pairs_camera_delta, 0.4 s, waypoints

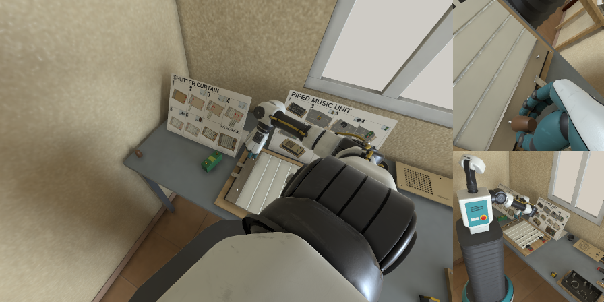R 129 8 830, 0 36 93, -57 77 -30, 19, tips 14 26 124, 24 62 125, 6 60 126, -10 43 56, -22 42 51. Base. Head -42 54. Camera 1542, 0 -58 -81

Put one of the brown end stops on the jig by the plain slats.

position x=-2 y=+7 z=+11 rotation rx=-0.6 ry=-0.5 rz=+0.4 grip=-15 thumb thumb_x=+1 thumb_y=+14 thumb_z=-4 index index_x=-2 index_y=-9 index_z=-3 middle middle_x=+0 middle_y=-7 middle_z=-3 ring ring_x=+0 ring_y=+0 ring_z=+0 little little_x=+0 little_y=+0 little_z=+0 | base forward=+0 left=+0 turn_left=+0.0
